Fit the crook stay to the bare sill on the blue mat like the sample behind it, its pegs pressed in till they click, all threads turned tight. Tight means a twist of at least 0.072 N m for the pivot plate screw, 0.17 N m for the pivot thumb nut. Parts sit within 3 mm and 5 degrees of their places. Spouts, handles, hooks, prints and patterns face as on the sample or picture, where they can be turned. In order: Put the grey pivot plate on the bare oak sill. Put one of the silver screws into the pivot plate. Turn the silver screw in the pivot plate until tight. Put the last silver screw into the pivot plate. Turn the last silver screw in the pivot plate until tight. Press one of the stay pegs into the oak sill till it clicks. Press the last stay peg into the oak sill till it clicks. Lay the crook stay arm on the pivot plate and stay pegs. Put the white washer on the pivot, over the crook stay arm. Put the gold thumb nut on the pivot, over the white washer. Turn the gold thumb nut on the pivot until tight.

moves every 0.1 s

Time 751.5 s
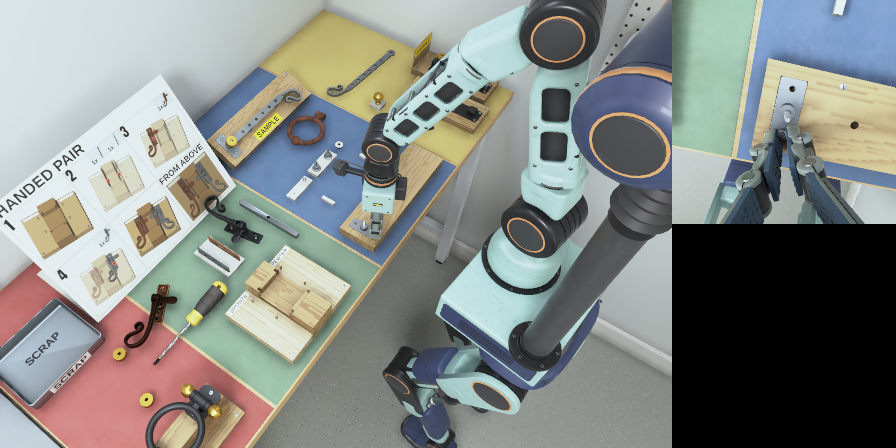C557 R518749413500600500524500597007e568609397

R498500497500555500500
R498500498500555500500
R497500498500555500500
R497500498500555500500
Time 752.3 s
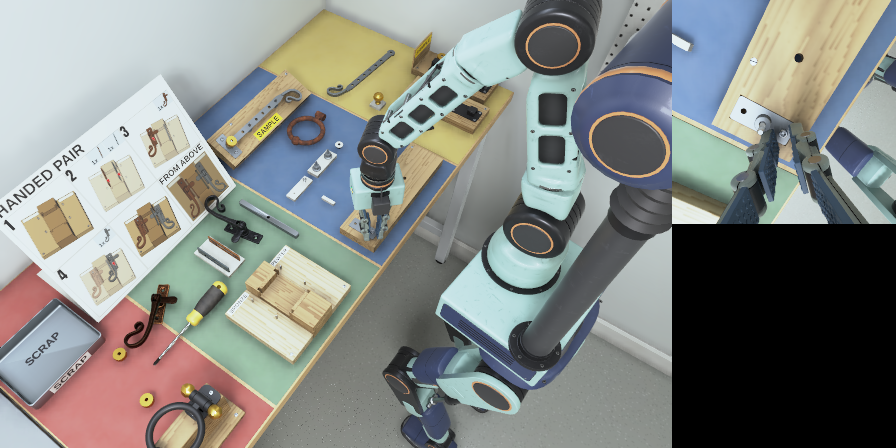C557 R516749412500600500598500520013e566609395

R502500501500457500500
R503500502500448500500
R503500502500445500500
R502500502500444500500
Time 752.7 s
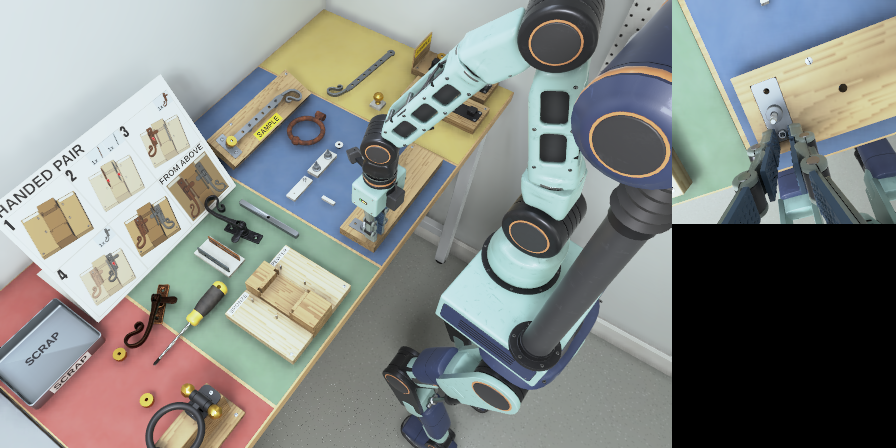C557 R517749412500600500556500583013e567609396

R501500503499443500500
R501500503499445500500
R500500503500452500500
R500500501500465500487
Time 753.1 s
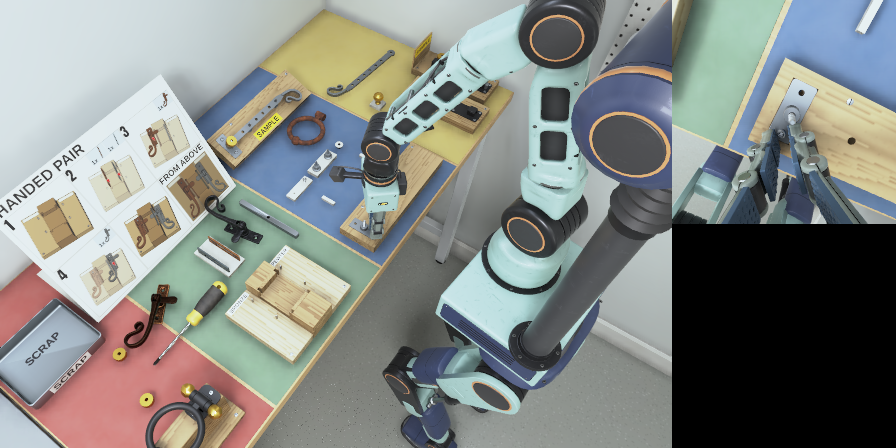C557 R517749414500600500484500599013e568609397

R500500500500494500500
R500500499500524500500
R500500498500544500500
R500500497500552500500
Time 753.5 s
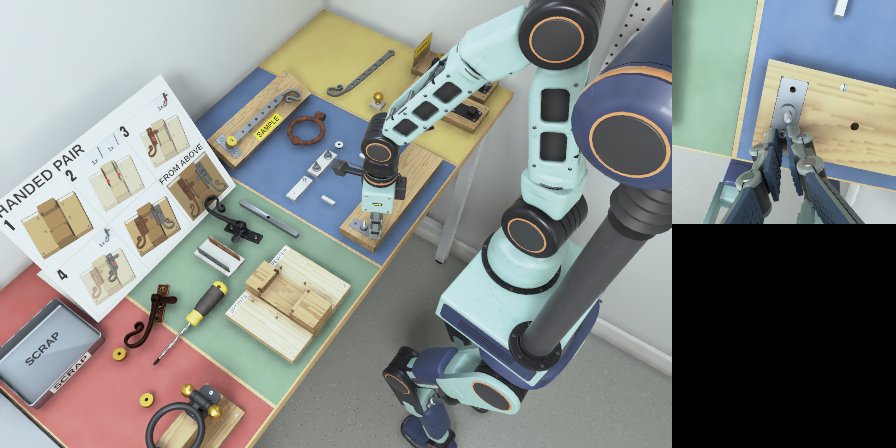C557 R517749413500600500523500597008e567609397

R499500497501556500500
R498500497500556500500
R498500498500556500500
R497500498500554500500
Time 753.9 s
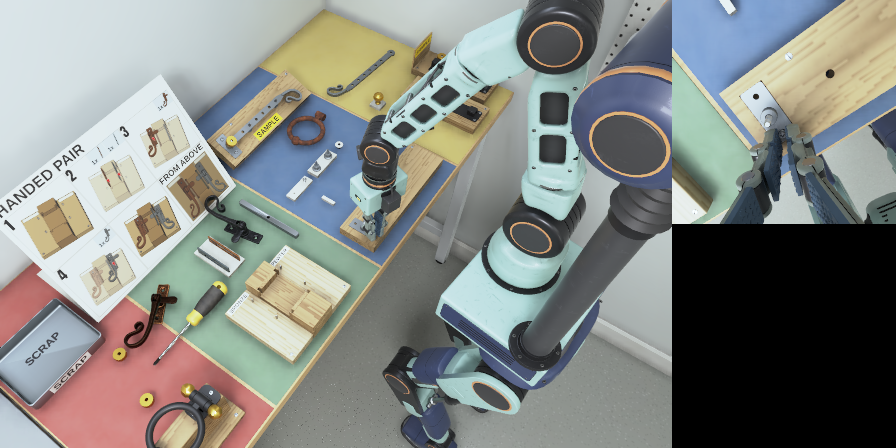C557 R517749412500600500588500548007e566609395

R497500499500548500500
R498500499500535500510
R499500500500506500505
R501500500500476500500
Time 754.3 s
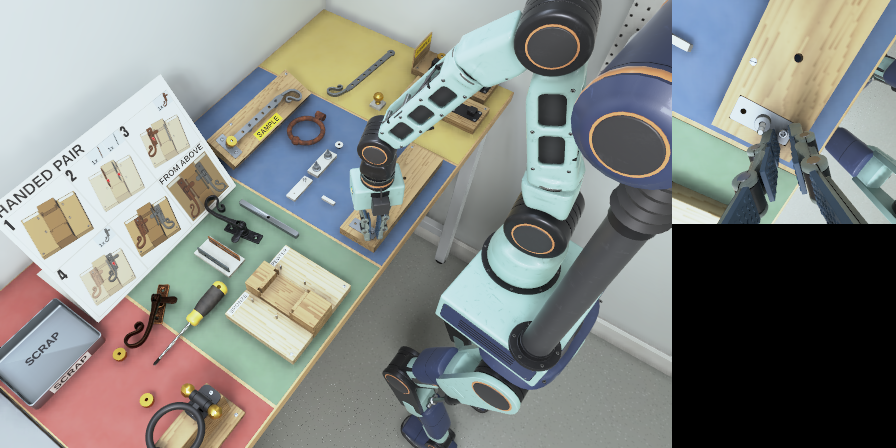C557 R516749412500600500598500520013e566609394

R502500501500456500500
R503500501499447500500
R503500502499445500500
R502500503500444500500
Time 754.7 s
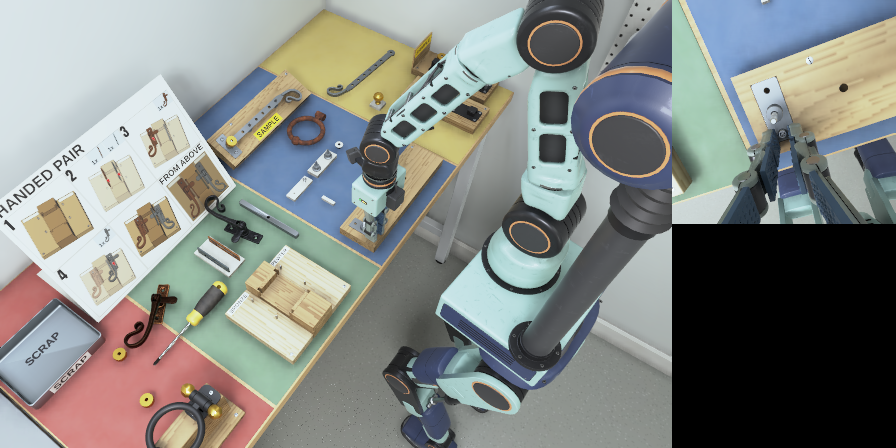C557 R517749412500600500556500583013e567609395

R501500503500444500500e504501507
R501500503499445500500
R500500503499451500500
R500500502500464500487
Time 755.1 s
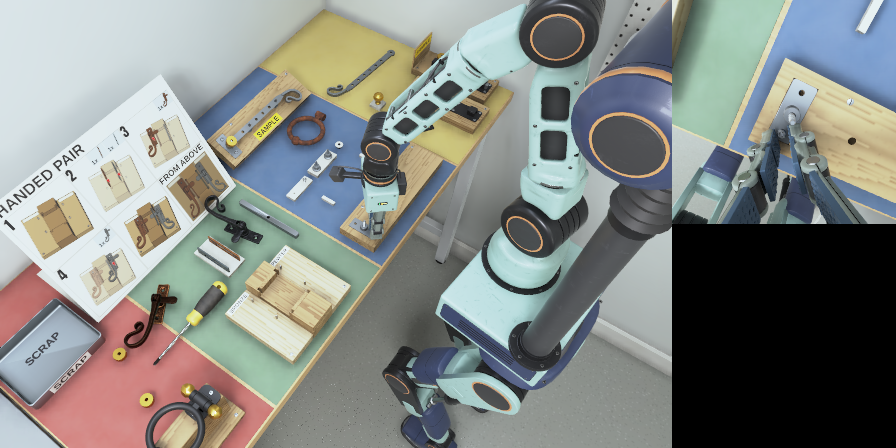C557 R517749413500600500484500599013e568609398

R500500500500494500500
R500500498500524500500
R499500498501544500500
R499500497501553500500
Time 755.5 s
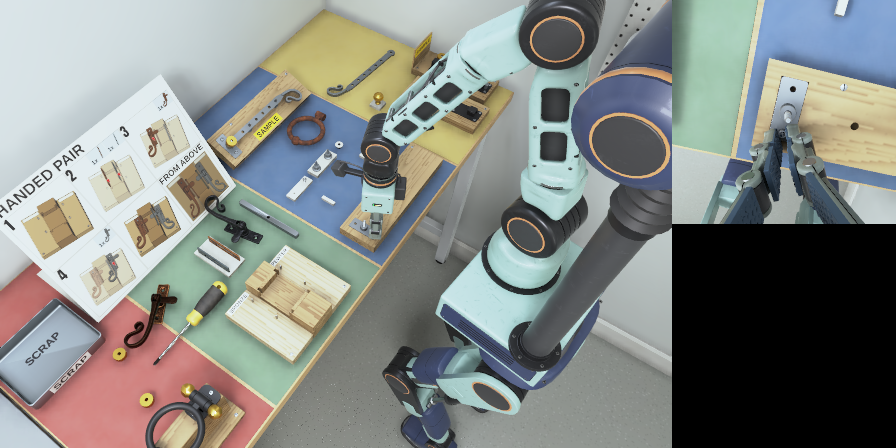C557 R518749413500600500523500597007e568609397

R498500498500556500500
R498499498500556500500
R497499498501557500500
R497499498501554501500
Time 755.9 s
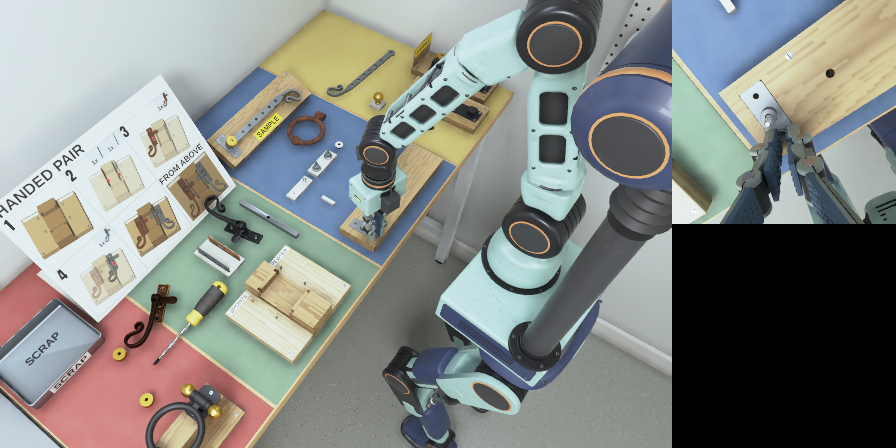C557 R517749412501600500587499549007e566609395

R497499499500548501500
R497499500500536501510
R499499500500506500505
R501499500500476500500
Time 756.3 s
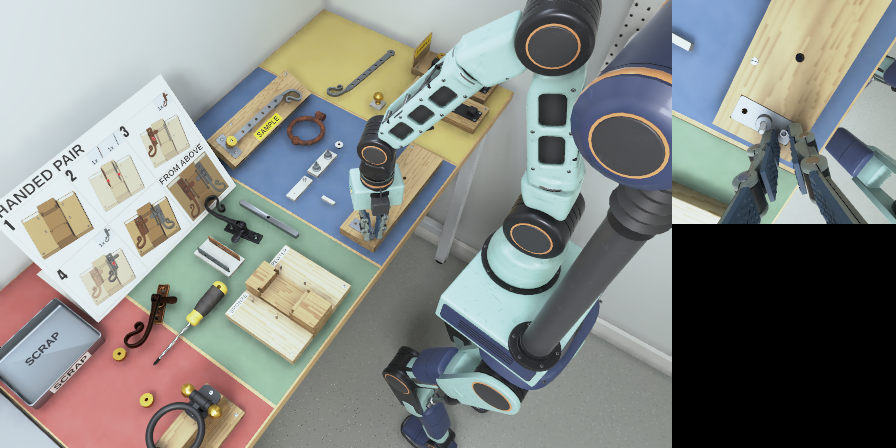C557 R516749412500600500598500520013e566609395

R503500501500457500500
R503500502500447500500
R503500502499444500500
R502500502499445500500
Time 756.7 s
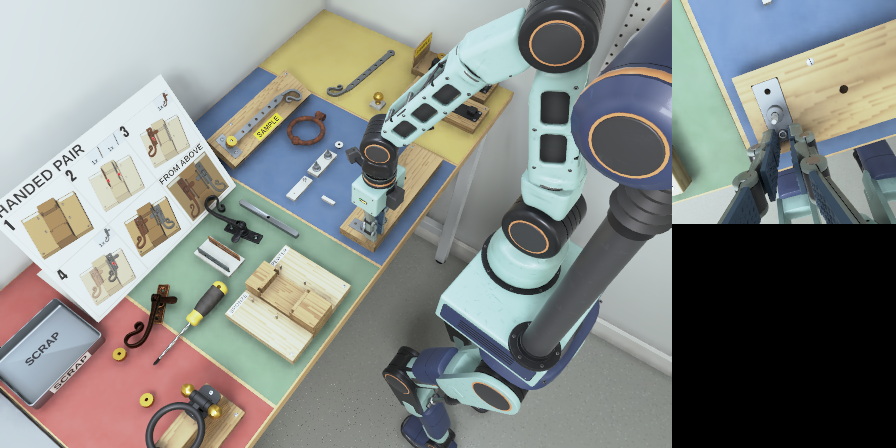C557 R517749412500600500556500583013e567609396

R502501503500445500500
R501501503500445500500
R500500502500452500500
R500500502500464500487
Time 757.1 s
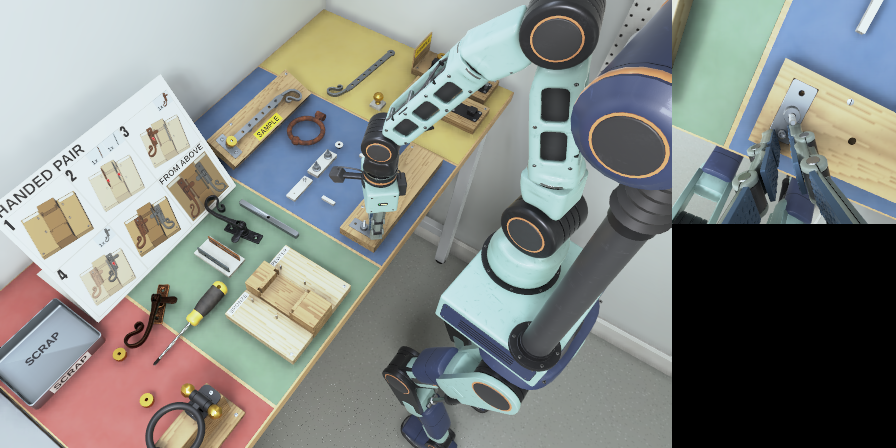C557 R517749413500600500484500599012e568609397

R500500500500494500500
R500500499500524500500
R500500498500543500500
R499500498500552500500
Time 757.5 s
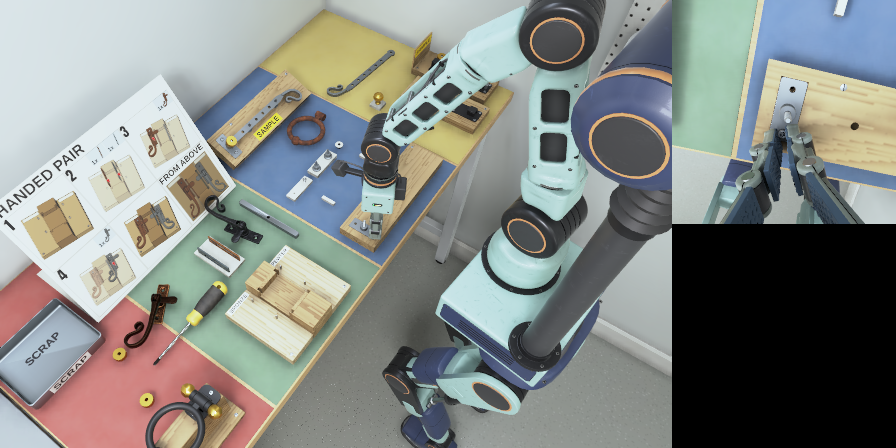C557 R518749413500600500523500597008e568609397

R499500498500556500500
R498500498500557500500
R497500498500556500500
R497500498500554500500
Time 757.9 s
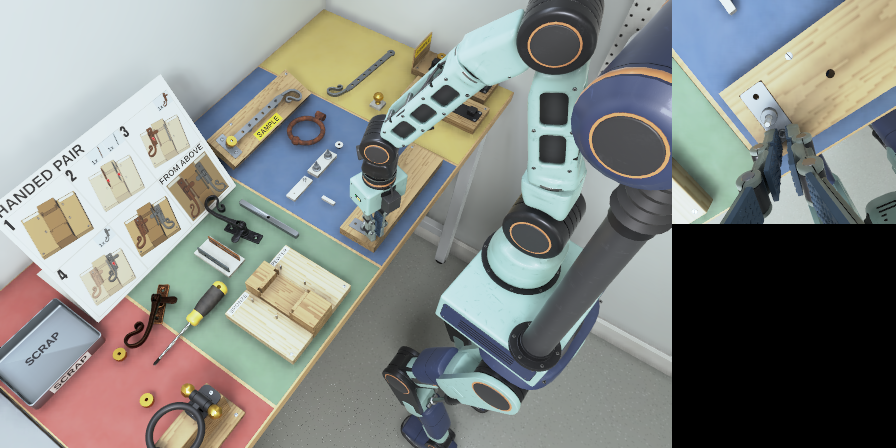C557 R517749412500600500587500548007e567609395

R497500499501548500500
R497499499501538500500
R498499500500522500500
hold
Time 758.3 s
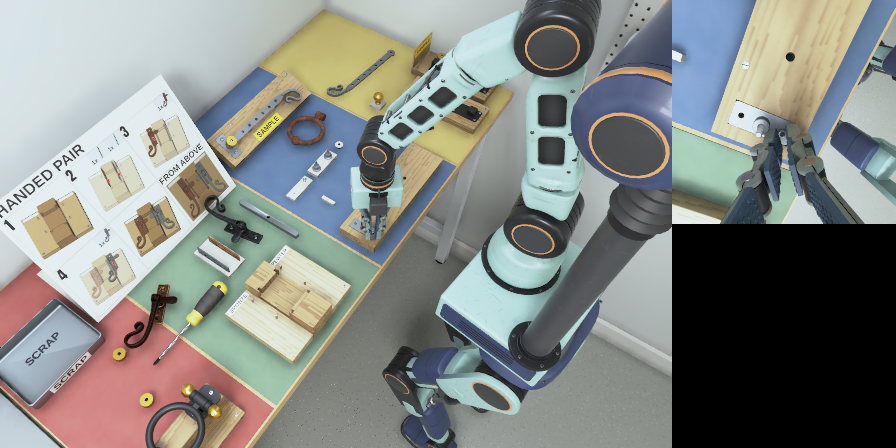C557 R516749412500600500600500504007e566609394

hold
R500499500500484501510
R501499500500466501505
R502499501500454500500
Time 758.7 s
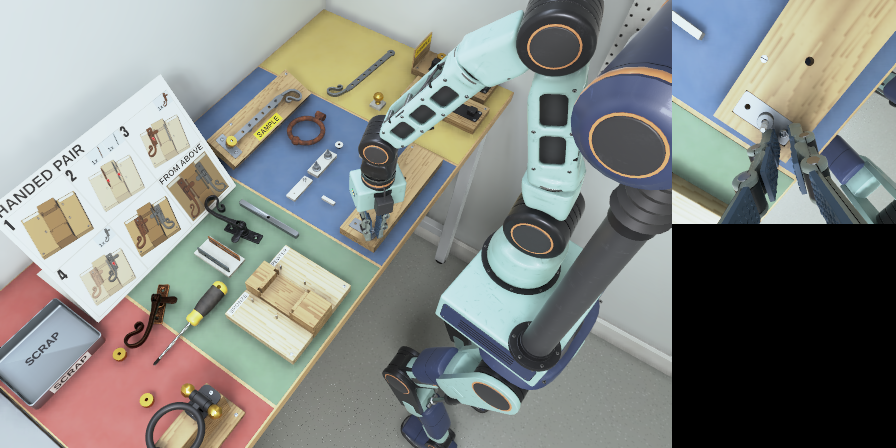C557 R516749412500600500593500536013e566609394

R503500501500448499500
R503501502499445500500
R503501503499443500500
R502500503500444500500e503500508
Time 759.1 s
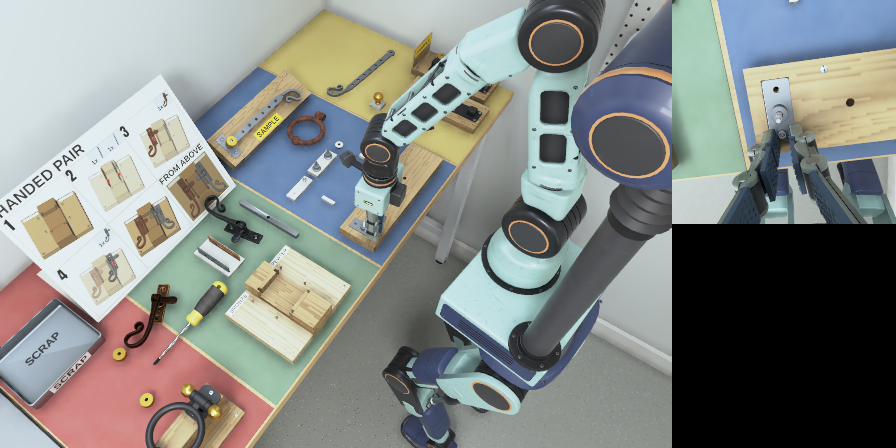C557 R517749413500600500537500593013e567609396

R501500502500445500500
R500500503500452500500
R500500502500465500487
R500500500500494500500
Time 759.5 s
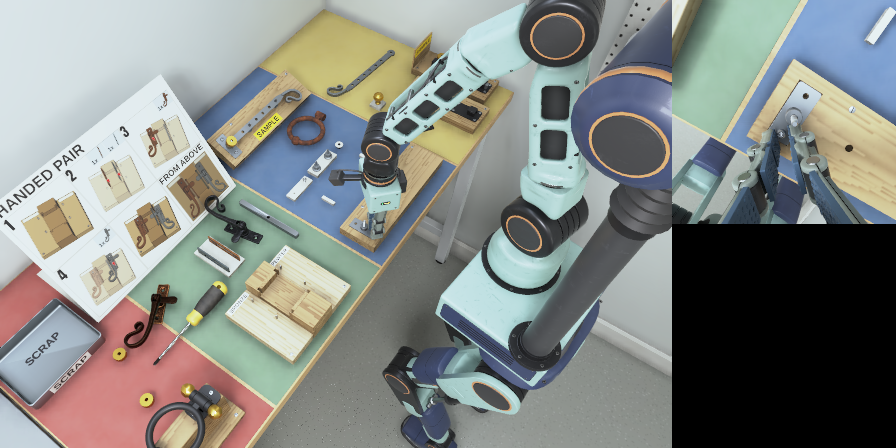C557 R517749414500600500479500598013e568609398

R500500498500524500500
R500500498500543500500
R500500497500552500500
R499500497500555500500
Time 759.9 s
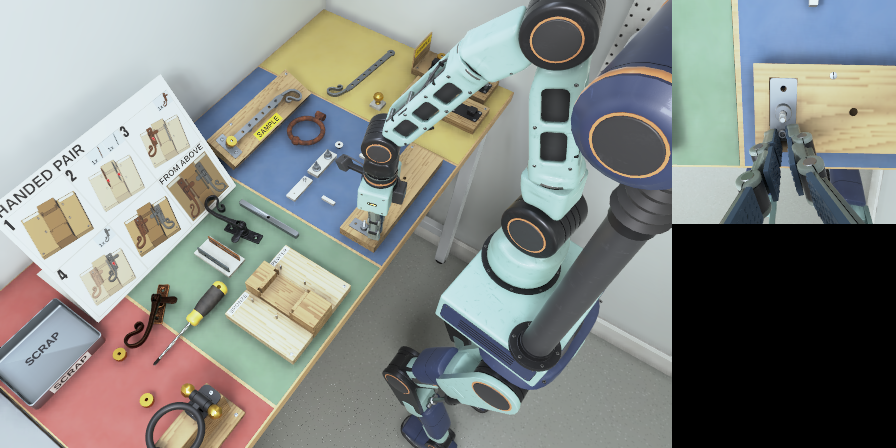C557 R517749412500600500543500590008e568609397

R498500498500556500500
R497500498500556500500
R497500498500555500500
R497500499500548500500
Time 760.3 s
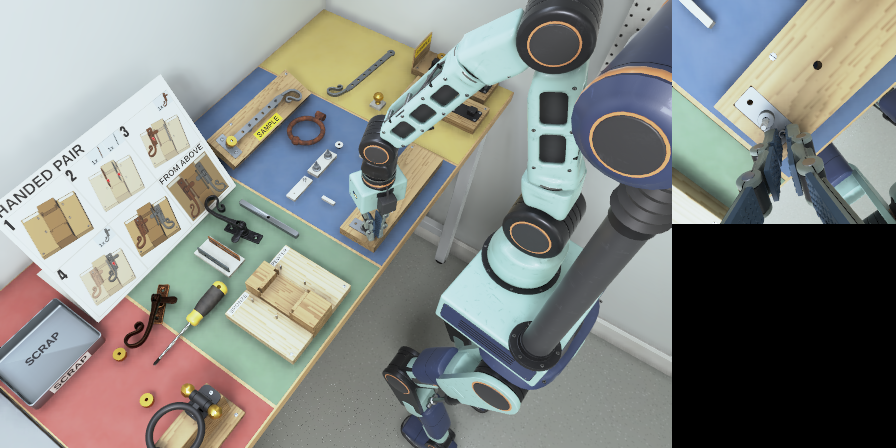C557 R517749412500600500595500531007e566609395

R497500499500536500510
R499500500500506500505
R501500500500476500500
R502500501500457500500
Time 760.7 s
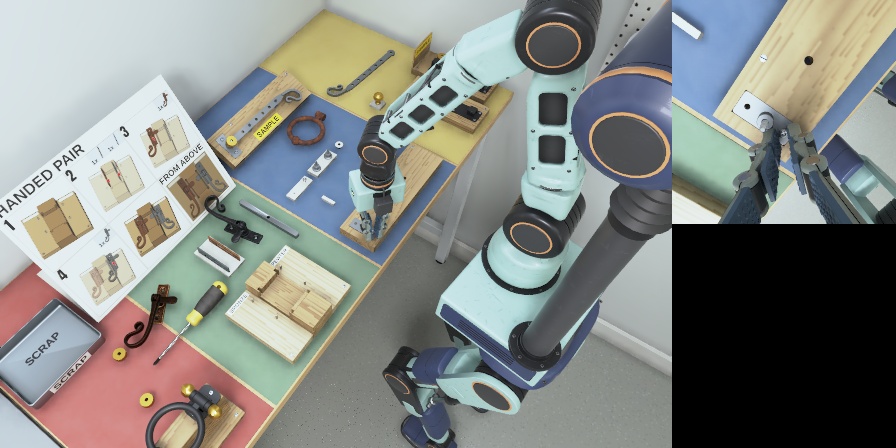C557 R516749412500600500594500535012e566609395

R503500502500447500500
R503501503499444500500
R502500502499444500500
R501500502500443500500
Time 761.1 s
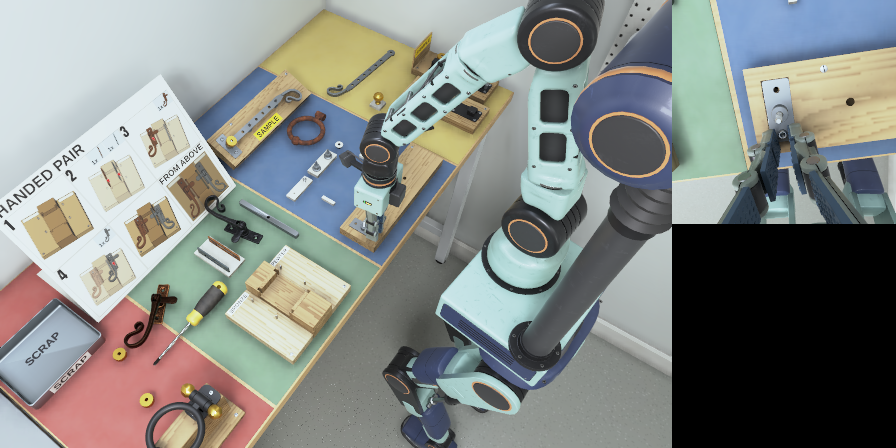C557 R517749413500600500538500592012e567609396

R501500503500444500500
R501500503499452500500
R500500502499465500487
R500500500500494500500
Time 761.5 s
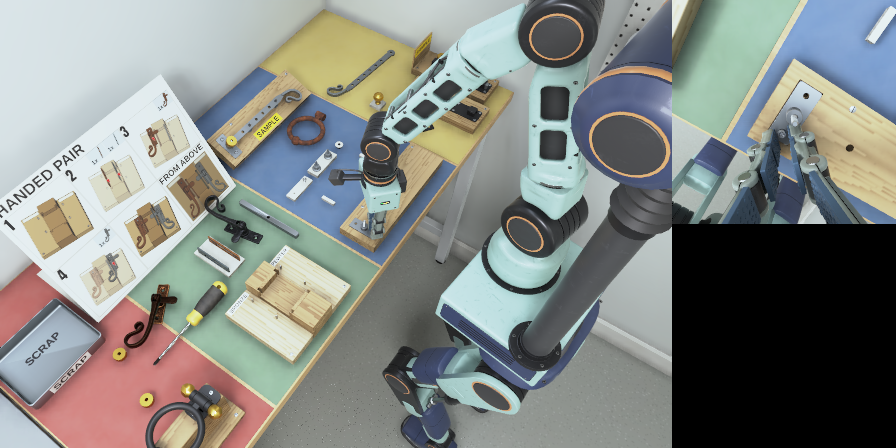C557 R517749414500600500479500598010e568609398

R500500499501524500500
R500500498501543500500
R499500498500553500500
R499500498500555500500
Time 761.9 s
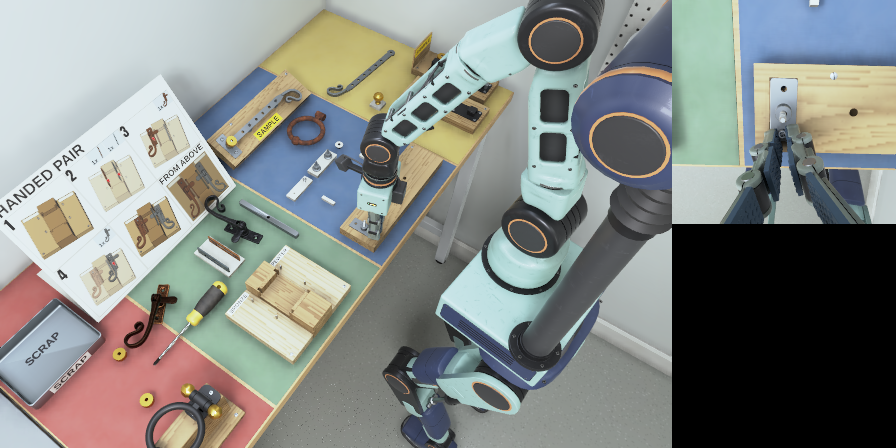C557 R517749413500600500543500591007e567609397

R498500498501557500500
R497500498501557500500
R497500498500554501500
R497500499500548501500
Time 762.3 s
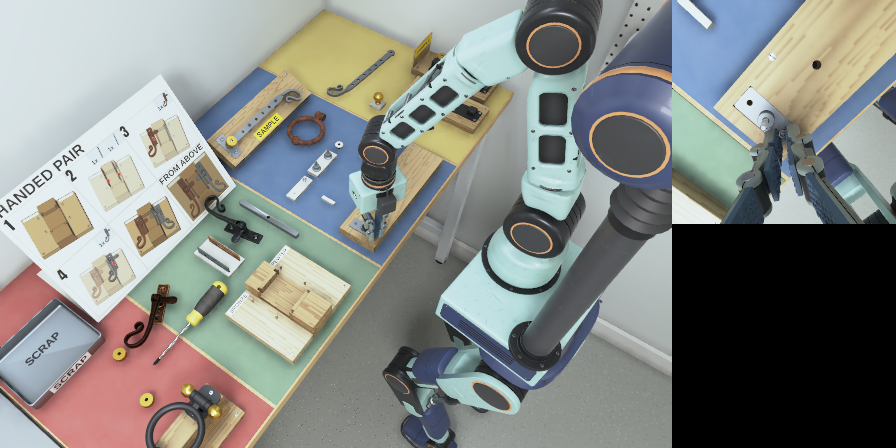C557 R517749412500600500595500531007e566609395

R497500500500535500510
R499500500500506500505
R500500500500476501500
R502500501500456501500
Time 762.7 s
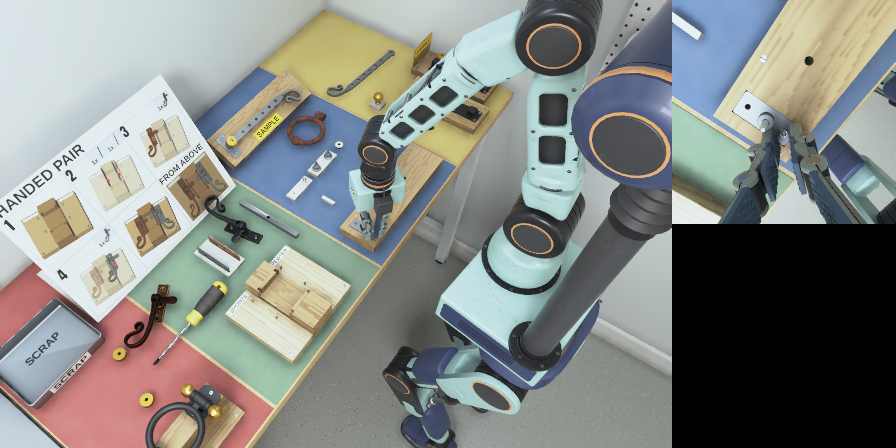C557 R516749412500600500594500535012e566609394

R503501502500447500500
R503500502500444500500
R502500502499444500500
R502500502499445500500
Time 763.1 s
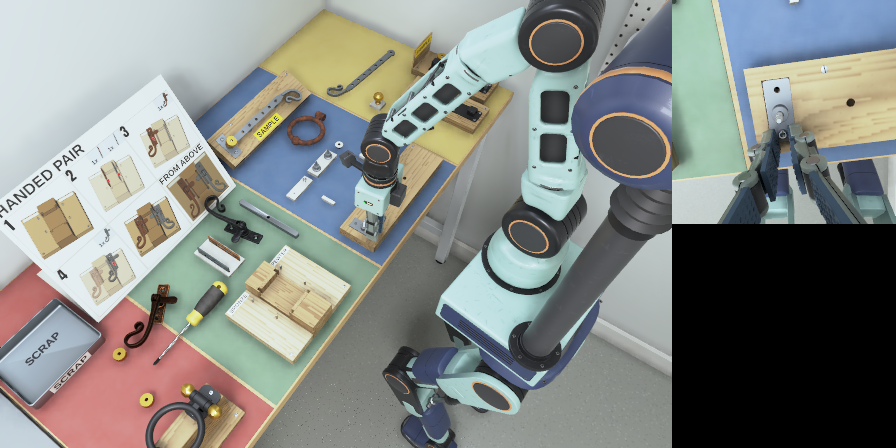C557 R517749413500600499537501593012e567609396

R501500503500445500500
R500500503500452500500
R500500502500464500487
R500500500500494500500
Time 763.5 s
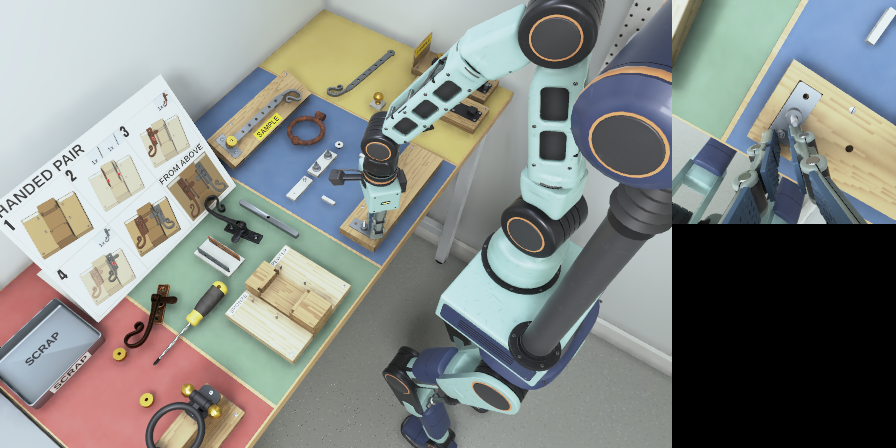C557 R517749414500600500478500598010e568609398

R500500498501524500500
R499500498501544500500
R499500498500552500500
R498500498500555500500
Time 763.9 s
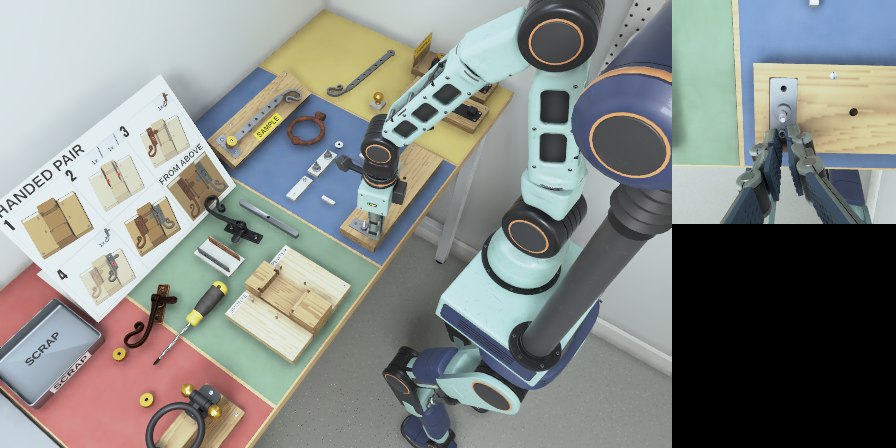C557 R517749412500600500543500590008e567609396

R498500498500556500500
R497500498500556500500
R497500499500555500500
R497500499500548500500
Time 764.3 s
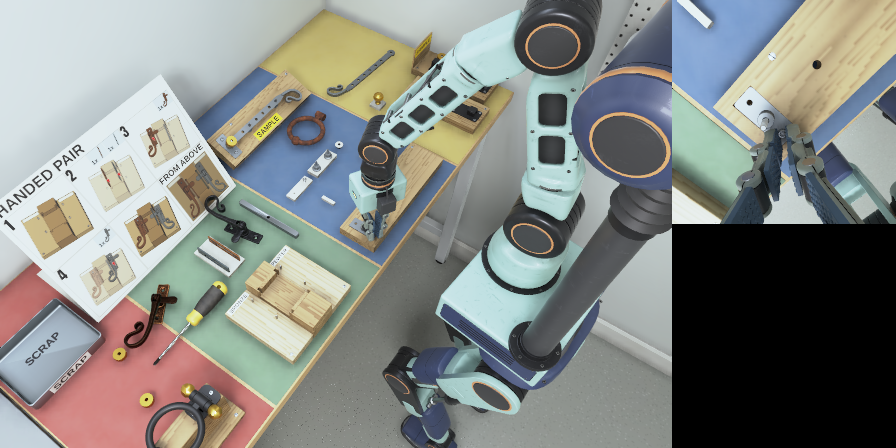C557 R517749412500600500595500531007e566609395

R497500500501538500500
R498499500501522500500
hold
R499499500500501501500
